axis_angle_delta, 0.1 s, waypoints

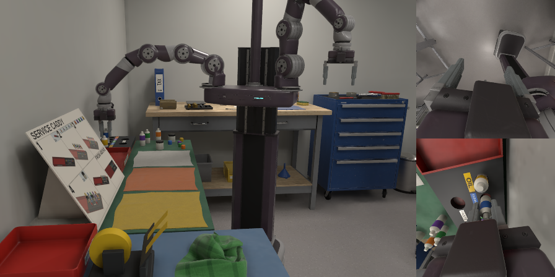R 328 -648 77, 0 0 -100, 46 -89 0, 27. L 202 402 355, 0 1 -100, -1 -100 -1, 94. Base. Camera 1664 392 431, -91 -34 -22, -35 94 1

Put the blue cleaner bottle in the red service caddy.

right position: 0.0 0.0 -1.0; rotation: 0.27 -0.38 0.88 0.5; gripper: 2.3
left position: 0.0 0.0 0.0; rotation: -0.58 -0.23 0.79 0.6
base: 0.0 -0.1 0.1
